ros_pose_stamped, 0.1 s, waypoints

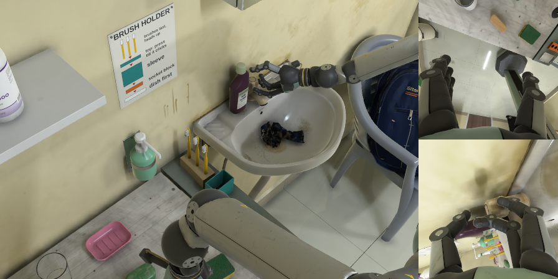R 720 -371 187, 91 25 -32, -31 -8 -95, 8, tips 0 -42 145, 23 24 145, 0 -16 121, -23 22 146. L 458 446 339, 0 0 -100, 0 -100 0, 126, tips 0 76 145, 23 -74 147, 0 -74 147, -23 -74 147. Base. Camera 233 755 1259, 34 -57 -75, -85 -53 1
right_pose: {position: {x: 0.7200, y: -0.3708, z: 0.1866}, orientation: {x: -0.644, y: 0.494, z: -0.354, w: 0.465}}
right_gripper: {position: 0.0085}
right_thumb: {thumb_x: 0.0000, thumb_y: -0.0423, thumb_z: 0.1451}
right_index: {index_x: 0.0230, index_y: 0.0244, index_z: 0.1449}
right_middle: {middle_x: 0.0000, middle_y: -0.0161, middle_z: 0.1210}
right_ring: {ring_x: -0.0230, ring_y: 0.0216, ring_z: 0.1458}
left_pose: {position: {x: 0.4579, y: 0.4458, z: 0.3393}, orientation: {x: 1.000, y: 0.000, z: 0.000, w: 0.001}}
left_gripper: {position: 0.1261}
left_thumb: {thumb_x: 0.0000, thumb_y: 0.0757, thumb_z: 0.1449}
left_index: {index_x: 0.0230, index_y: -0.0741, index_z: 0.1465}
left_middle: {middle_x: 0.0000, middle_y: -0.0741, middle_z: 0.1465}
left_ring: {ring_x: -0.0230, ring_y: -0.0741, ring_z: 0.1465}
base: {forward: 0.0000, left: 0.0000, turn_left: 0.000}

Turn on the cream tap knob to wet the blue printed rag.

right_pose: {position: {x: 0.7286, y: -0.3692, z: 0.1884}, orientation: {x: -0.652, y: 0.474, z: -0.348, w: 0.479}}
right_gripper: {position: 0.0092}
right_thumb: {thumb_x: 0.0000, thumb_y: -0.0427, thumb_z: 0.1451}
right_index: {index_x: 0.0230, index_y: 0.0181, index_z: 0.1461}
right_middle: {middle_x: 0.0000, middle_y: -0.0161, middle_z: 0.1208}
right_ring: {ring_x: -0.0230, ring_y: 0.0287, ring_z: 0.1446}
left_pose: {position: {x: 0.4599, y: 0.4464, z: 0.3383}, orientation: {x: 1.000, y: 0.000, z: -0.001, w: 0.001}}
